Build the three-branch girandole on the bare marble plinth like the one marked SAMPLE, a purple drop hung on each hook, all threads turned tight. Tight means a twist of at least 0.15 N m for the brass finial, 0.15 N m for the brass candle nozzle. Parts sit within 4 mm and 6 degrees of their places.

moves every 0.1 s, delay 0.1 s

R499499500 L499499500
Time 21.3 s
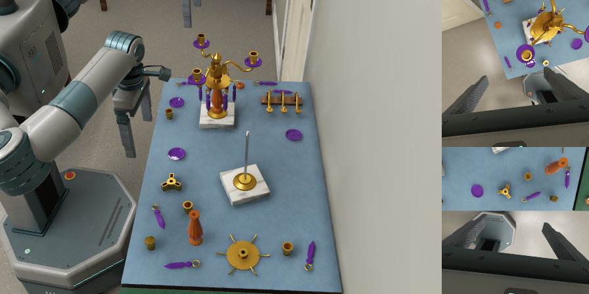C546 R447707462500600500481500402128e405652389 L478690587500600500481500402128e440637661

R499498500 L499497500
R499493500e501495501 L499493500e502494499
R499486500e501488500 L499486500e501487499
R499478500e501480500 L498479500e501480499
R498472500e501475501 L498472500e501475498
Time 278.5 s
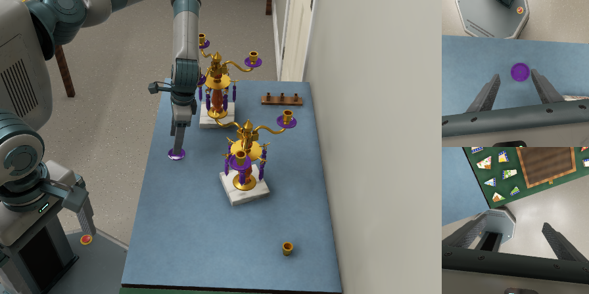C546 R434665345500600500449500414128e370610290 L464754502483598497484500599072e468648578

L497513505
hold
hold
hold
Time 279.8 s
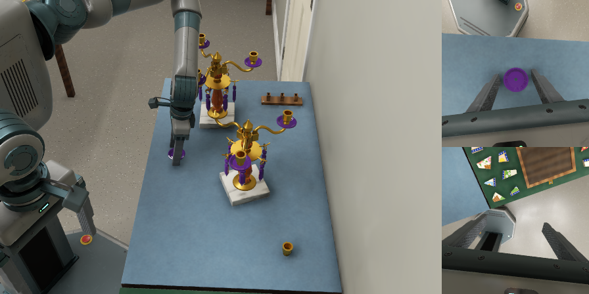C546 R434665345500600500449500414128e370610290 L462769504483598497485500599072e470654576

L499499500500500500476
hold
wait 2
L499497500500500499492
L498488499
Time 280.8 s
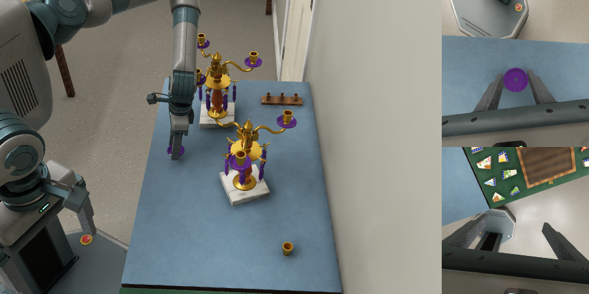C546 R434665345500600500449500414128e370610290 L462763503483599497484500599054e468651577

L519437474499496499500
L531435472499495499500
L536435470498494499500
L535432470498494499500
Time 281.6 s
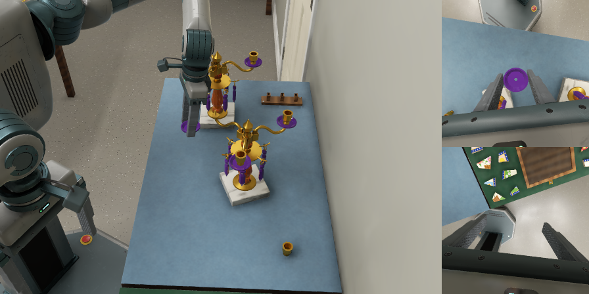C546 R434665345500600500449500414128e370610290 L477721486487599492474504596054e473644575

L525452503499496499500
L534467512
L538480516
L531495514
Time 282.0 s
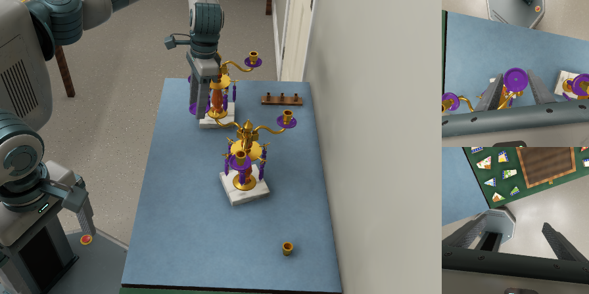C546 R434665344500600500449500414128e370610290 L485704486488599491469505595054e473640575

L521506509
L509508504
L503505502
hold
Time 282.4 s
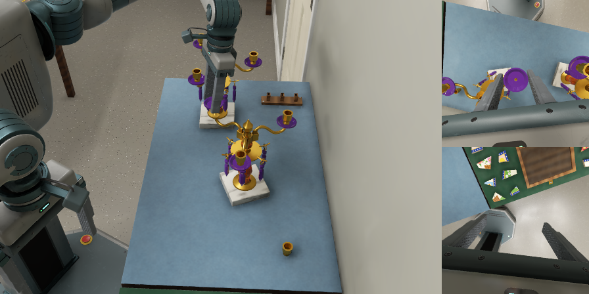C546 R434665345500600500449500414128e370610290 L494704490488599491469505595054e472640576

hold
hold
L499503498
L499508497500499500500
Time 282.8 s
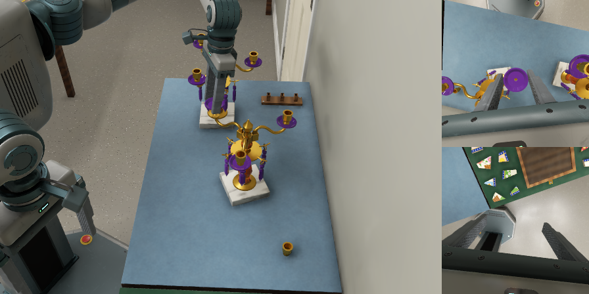C546 R434665345500600500449500414128e370610290 L494705490488599491469505595054e472640576

L499512497
L499513498
L500514499
L500513499
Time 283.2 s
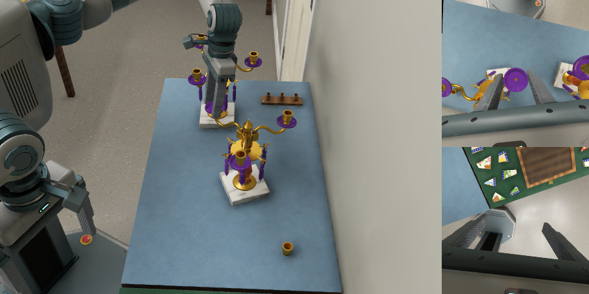C546 R434665345500600500449500414128e370610290 L494708489488599491468505595054e472641575

L499510500
hold
hold
hold
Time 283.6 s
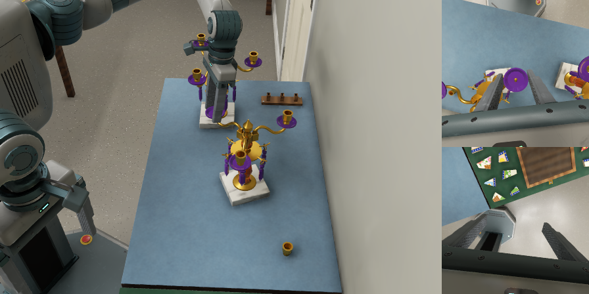C546 R434665345500600500449500414128e370610290 L494712489488599491468505595054e473641575

hold
L499499499500500500513
hold
hold
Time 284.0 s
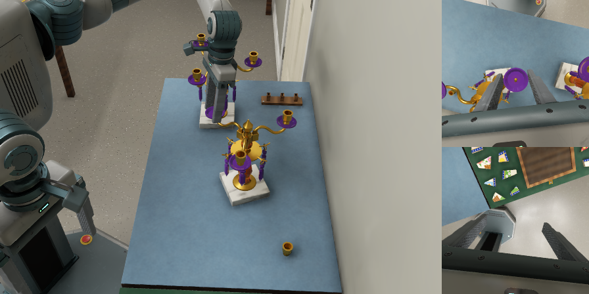C546 R434665345500600500449500414128e370610290 L494712489488599491468505595068e473641575

hold
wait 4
Le501494500
Le501492500
hold
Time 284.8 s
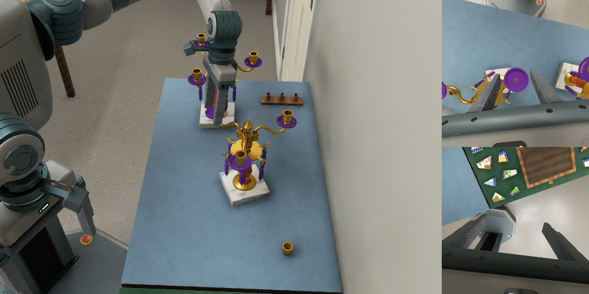C546 R434665345500600500449500414128e370610290 L494712489488599491468505595067e473641575

Re501501500 Le502492499
hold
Le501491499
Le501492499
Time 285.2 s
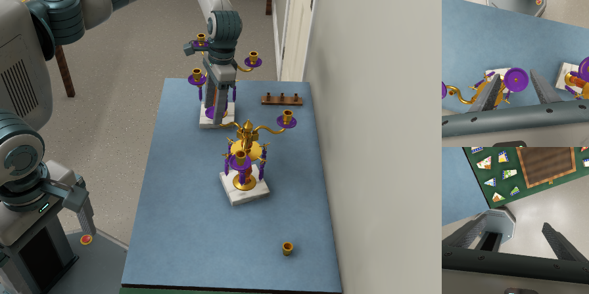C546 R434665345500600500449500414128e370610290 L494712489488599491468505595067e473639575

hold
Le501491499
Le502491499
Le502491499
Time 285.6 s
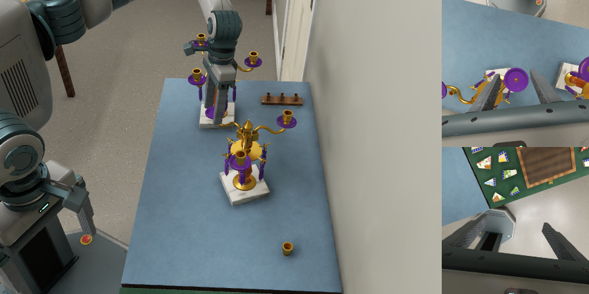C546 R434665345500600500449500414128e370610290 L494712489488599491468505595067e473638575

Le502491499
Le502491499
Le502482498
Le502482498
Re501500500 Le502484497
hold
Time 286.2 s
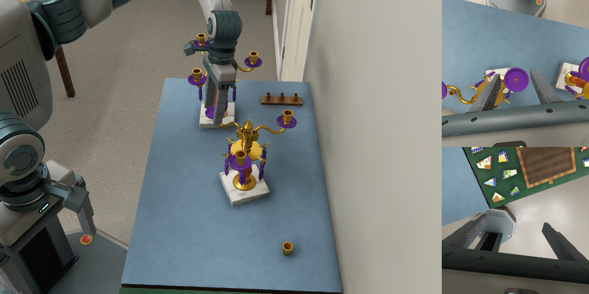C546 R434665345500600500449500414128e370610290 L494712489488599491468505595067e473636575

hold
hold
hold
hold
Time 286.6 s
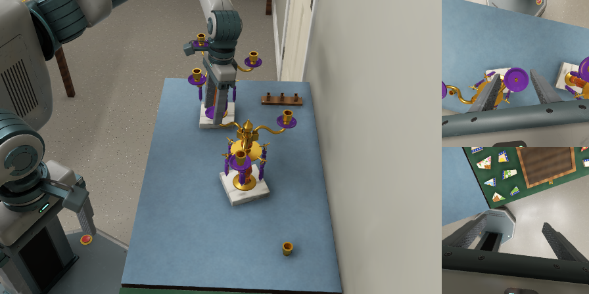C546 R434665345500600500449500414128e370610290 L494712489488599491468505595067e473633574

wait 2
L499497500
L499488500
L500477499
L507467495
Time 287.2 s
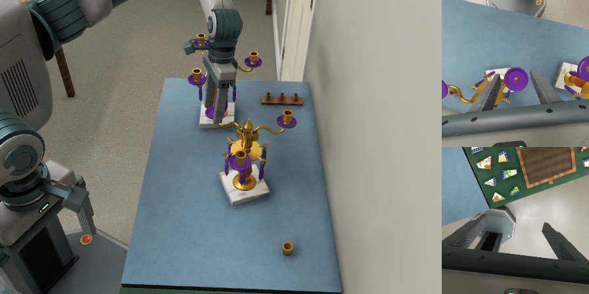C546 R434665345500600500449500414128e370610290 L494710489488599491468505595067e473632574

L516462489
L532462479
L546465470e533469464
L558474463e539466453
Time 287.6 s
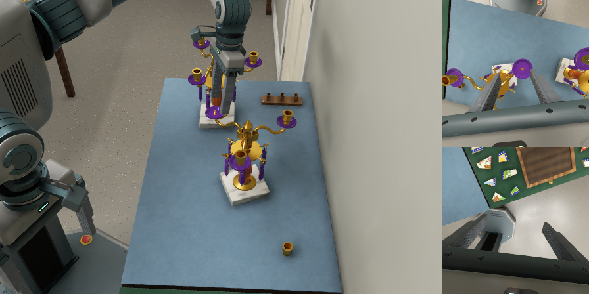C546 R434665345500600500449500414128e370610290 L501699485488599491468505595067e476629571

L563484460e540469447
L562497460e538477445
L558507460500497499500e535486446
L550519458500489498500e533493445
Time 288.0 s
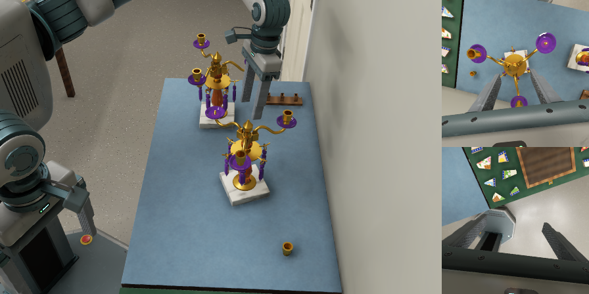C546 R434665344500600500449500414128e370610290 L522694472487599491468504595067e489618555

L543529455501480497500
L532540450502471497500
L523548447503465496500
L514553444503460497500e525511440
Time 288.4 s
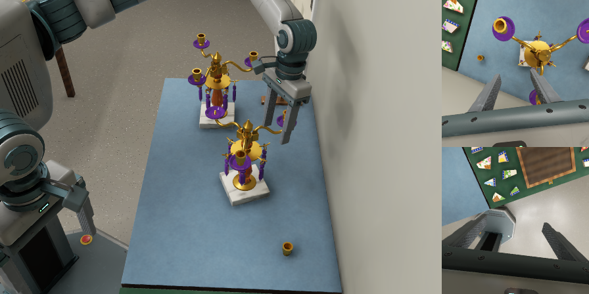C546 R434665345500600500449500414128e370610290 L536704457491599490448503585067e499617538

L509555443504458497500e523512435
L507555442504456497500
L507555442505455498500e519529428
L507555442504456498500e515536428
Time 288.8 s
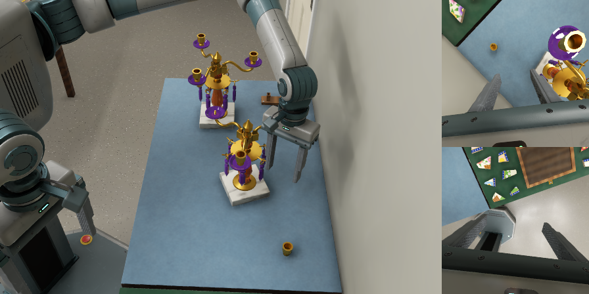C546 R434665344500600500449500414128e370610290 L539722438498600493415502552068e506621517

L508555443504457499500
L508556447504461500500
L507556453503465500500
L505552466502473500500
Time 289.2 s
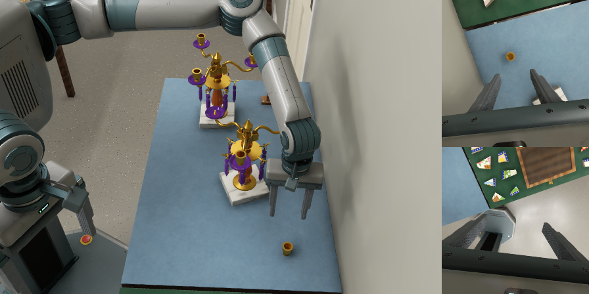C546 R434665344500600500449500414128e370610290 L543740419500600498400500507067e510632493

L502545480501481499500e496534461
L501530492
hold
hold
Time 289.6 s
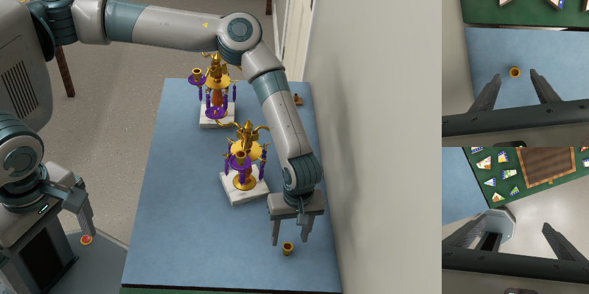C546 R434665344500600500449500414128e370610290 L544754412500600500401500487067e509643479

L499501501500499500500
hold
hold
L499499501
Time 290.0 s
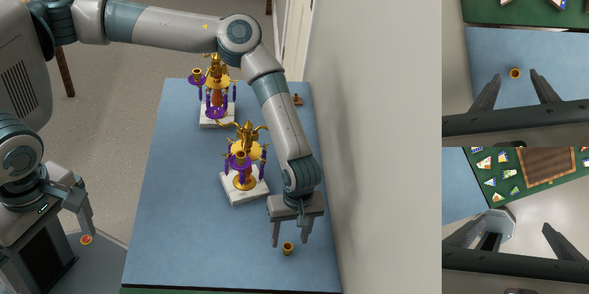C546 R434665344500600500449500414128e370610290 L544754412500600500401500485067e509644478

hold
hold
L499499502
L499499503
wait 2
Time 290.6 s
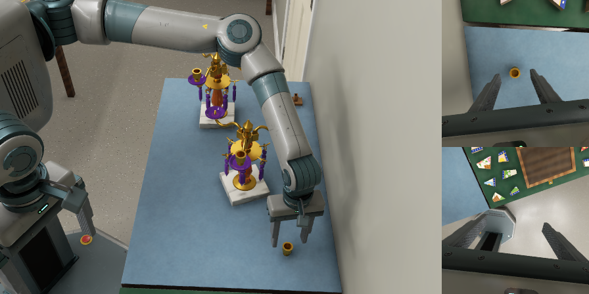C546 R434665344500600500449500414128e370610290 L544755412500600500401500485067e509644478

hold
hold
L500513500500501500474
L500526500
L500533501
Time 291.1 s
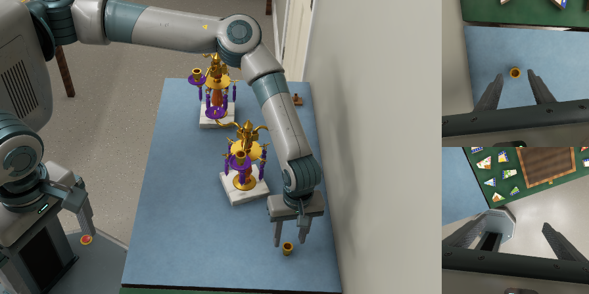C546 R434665344500600500449500414128e370610290 L544756412500600500401500486043e509645478

L500529500
L500518500
hold
L499501501
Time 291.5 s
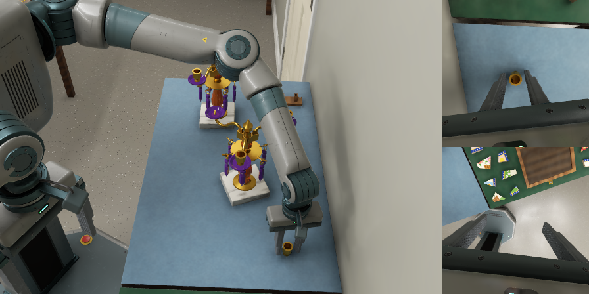C546 R434665344500600500449500414128e370610290 L544766412500600500401500486041e508652476

hold
hold
hold
L499499501500501500479
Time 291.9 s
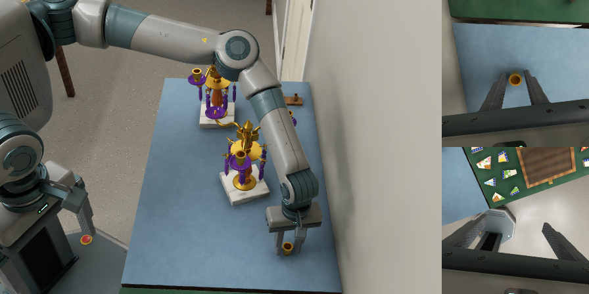C546 R434665344500600500449500414128e370610290 L544766412500600500401500486041e508653476

hold
hold
hold
L499493501
L499482502500500500490e502489500
